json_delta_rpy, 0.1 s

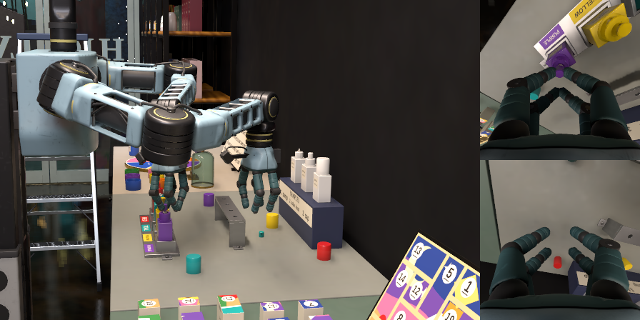R 482 -211 150, 0 0 -100, -26 96 0, 28, tips 18 -22 131, 19 22 131, -19 22 131, -19 -22 131. L 297 -80 119, 5 -6 -100, 62 79 -2, 7, tips 19 11 129, 19 -12 130, -19 -6 131, -19 4 131. Base. Camera 177 -1595 523, 18 96 -19, 98 -18 2

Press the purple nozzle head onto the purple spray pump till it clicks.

{"right": {"position": {"x": -0.3, "y": 0.2, "z": 0.2}}, "left": {"position": {"x": 0.1, "y": 0.1, "z": -2.5}, "grip": 0.00}}
